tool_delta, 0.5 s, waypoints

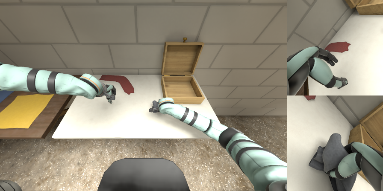R 114 572 372, 0 100 0, 10 0 99, 18, tips 13 24 104, 18 54 105, 4 56 105. L -174 412 341, 0 100 0, -9 0 -100, 45, tips 13 -11 104, 17 -68 105, 3 -69 105. Base. Head 0 45. Camera 1425, 0 76 65, 100 0 0

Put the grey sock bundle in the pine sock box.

R501500434500500500499t500500500i500500500m500498500 L500500500500500500499t500500500i500500500m500500500
